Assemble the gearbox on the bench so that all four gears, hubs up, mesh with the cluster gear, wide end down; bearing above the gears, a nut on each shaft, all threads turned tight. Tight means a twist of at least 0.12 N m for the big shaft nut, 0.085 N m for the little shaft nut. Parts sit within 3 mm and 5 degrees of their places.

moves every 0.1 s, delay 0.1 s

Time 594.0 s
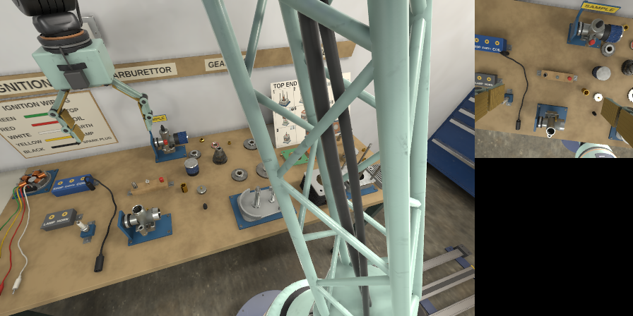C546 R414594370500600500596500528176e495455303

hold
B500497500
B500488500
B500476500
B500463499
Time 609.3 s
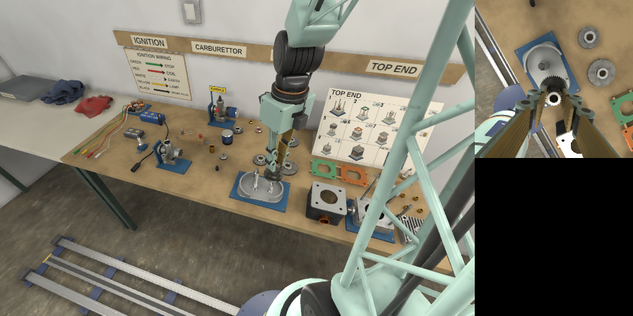C546 R536622366500600500579500561030e545443296

R500521499
R500527500
R500530500
R500527500
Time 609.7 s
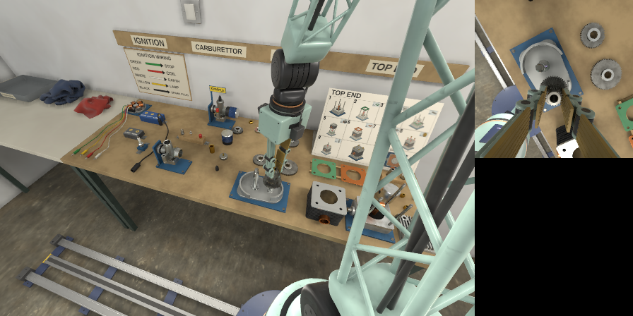C546 R536632366500600500579500561030e544446306

R500520500
R500512500
R500508500
R500503500
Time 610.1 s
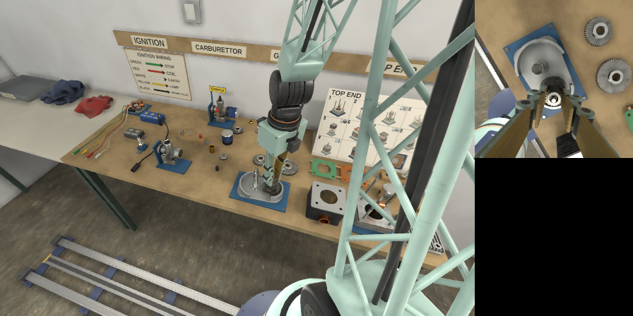C546 R536642366500600500579499561030e542450317

hold
hold
R500501500500500500512
hold
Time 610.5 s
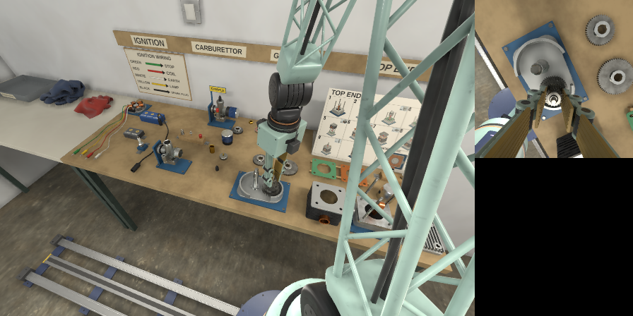C546 R536643366500600500579500561030e542450319

hold
hold
hold
hold
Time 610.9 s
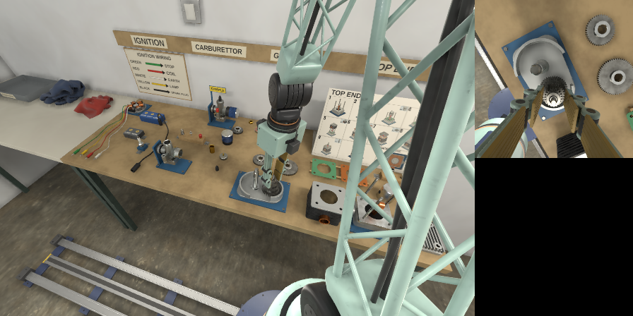C546 R536643366500600500579500561042e542451319

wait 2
R500493500
R500485500
R500472500
R500464502500500500507
R497463509
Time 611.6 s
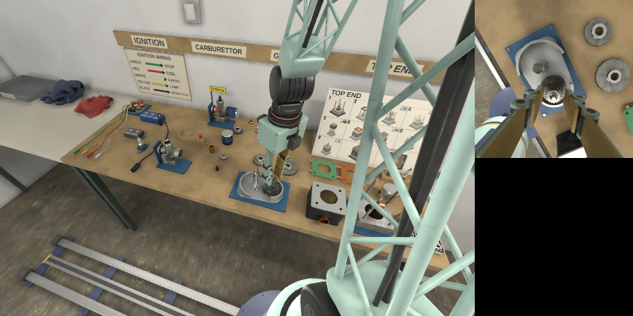C546 R536637366500600500579500561042e543448312

R493471520
R489485535499499500500
R486495545
R484504552
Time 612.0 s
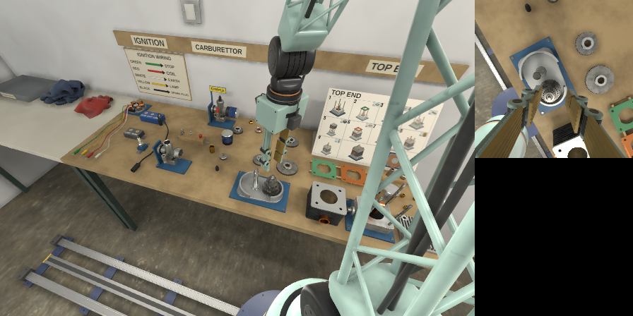C546 R534625374500600500579499561049e543445305

R483507553
R483510554
R482511553502499501500
R483512552
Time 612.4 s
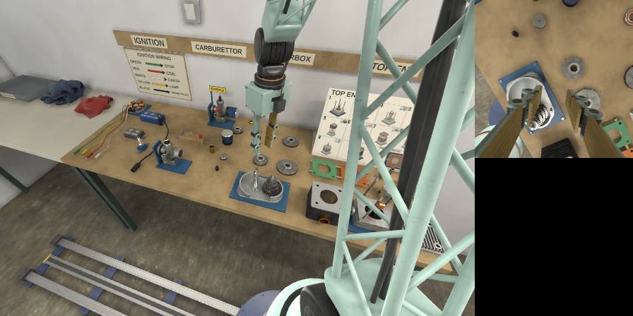C546 R527627395501600498579500562049e539452322

R483512552
R483512554
R483512553
R483512553502499501500
